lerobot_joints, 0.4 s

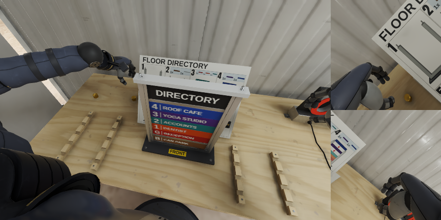R joints 103 76 -97 132 44 -57 57, 526 -266 235, 41 -3 -91, 90 20 39, 24, tips 15 27 124, 24 66 125, 7 67 125, -10 40 67, -21 39 59. L joints 103 83 -106 116 58 -51 42, 536 393 152, 16 6 -99, -99 3 -15, 39, tips 15 -20 124, 24 -74 125, 6 -74 125, -10 -40 66, -22 -39 59. Torso joints 576. Base. Head 23 50. Camera 121 30 544, 59 25 -76, 39 -92 0
{"right_j1.pos": 103.3, "right_j2.pos": 76.2, "right_j3.pos": -96.6, "right_j4.pos": 132.3, "right_j5.pos": 44.4, "right_j6.pos": -57.3, "right_j7.pos": 57.4, "right_grip.pos": 25, "right_thumb_x.pos": 15.0, "right_thumb_y.pos": 27.1, "right_thumb_z.pos": 124.1, "right_index_x.pos": 24.1, "right_index_y.pos": 65.9, "right_index_z.pos": 124.9, "right_middle_x.pos": 6.6, "right_middle_y.pos": 66.6, "right_middle_z.pos": 125.0, "right_ring_x.pos": -9.9, "right_ring_y.pos": 39.7, "right_ring_z.pos": 66.6, "right_little_x.pos": -21.4, "right_little_y.pos": 39.2, "right_little_z.pos": 59.3, "left_j1.pos": 103.2, "left_j2.pos": 82.7, "left_j3.pos": -105.7, "left_j4.pos": 115.6, "left_j5.pos": 58.5, "left_j6.pos": -51.3, "left_j7.pos": 42.5, "left_grip.pos": 40, "left_thumb_x.pos": 14.6, "left_thumb_y.pos": -20.1, "left_thumb_z.pos": 123.9, "left_index_x.pos": 23.8, "left_index_y.pos": -73.7, "left_index_z.pos": 125.0, "left_middle_x.pos": 5.9, "left_middle_y.pos": -73.6, "left_middle_z.pos": 125.2, "left_ring_x.pos": -9.9, "left_ring_y.pos": -40.0, "left_ring_z.pos": 65.9, "left_little_x.pos": -21.7, "left_little_y.pos": -39.0, "left_little_z.pos": 59.2, "t1.pos": 576.4, "forward.pos": 0.0, "left.pos": 0.0, "turn_left.pos": 0.0, "pan.pos": 23.0, "tilt.pos": 49.7}

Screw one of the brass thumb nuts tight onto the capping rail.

{"right_j1.pos": 103.5, "right_j2.pos": 76.3, "right_j3.pos": -96.4, "right_j4.pos": 132.3, "right_j5.pos": 44.8, "right_j6.pos": -57.4, "right_j7.pos": 57.3, "right_grip.pos": 25, "right_thumb_x.pos": 14.9, "right_thumb_y.pos": 27.2, "right_thumb_z.pos": 124.1, "right_index_x.pos": 24.1, "right_index_y.pos": 65.9, "right_index_z.pos": 124.8, "right_middle_x.pos": 6.6, "right_middle_y.pos": 66.6, "right_middle_z.pos": 125.0, "right_ring_x.pos": -10.3, "right_ring_y.pos": 39.4, "right_ring_z.pos": 66.3, "right_little_x.pos": -21.3, "right_little_y.pos": 39.2, "right_little_z.pos": 59.4, "left_j1.pos": 102.5, "left_j2.pos": 75.9, "left_j3.pos": -116.5, "left_j4.pos": 104.5, "left_j5.pos": 67.2, "left_j6.pos": -43.1, "left_j7.pos": 37.3, "left_grip.pos": 40, "left_thumb_x.pos": 14.7, "left_thumb_y.pos": -20.0, "left_thumb_z.pos": 123.9, "left_index_x.pos": 23.7, "left_index_y.pos": -73.7, "left_index_z.pos": 125.0, "left_middle_x.pos": 5.9, "left_middle_y.pos": -73.6, "left_middle_z.pos": 125.2, "left_ring_x.pos": -10.2, "left_ring_y.pos": -39.6, "left_ring_z.pos": 66.2, "left_little_x.pos": -21.4, "left_little_y.pos": -39.4, "left_little_z.pos": 58.8, "t1.pos": 574.9, "forward.pos": 0.0, "left.pos": 0.0, "turn_left.pos": 0.0, "pan.pos": 23.0, "tilt.pos": 49.7}
